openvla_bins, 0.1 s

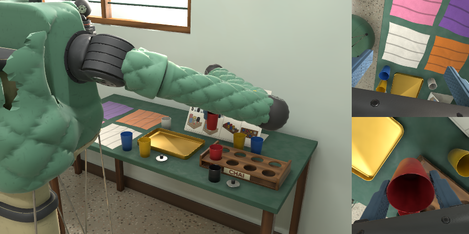R 173 -5 1713, -1 92 39, 95 -12 30, 59. L -455 -338 1835, 0 92 39, 51 -33 79, 110. Base. Camera 1626, 1 -92 -39

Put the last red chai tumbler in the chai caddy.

139 132 119 128 130 128 126 128 128 128 128 128 128 255 128 128 128
